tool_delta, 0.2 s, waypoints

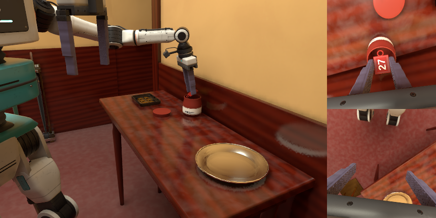R -189 116 625, 0 100 0, 33 0 94, 128. L 131 327 1102, 20 98 6, -29 0 96, 39. Camera 448, 0 36 93, 100 0 0

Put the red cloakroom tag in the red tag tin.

R500500500 L500500531500500500462
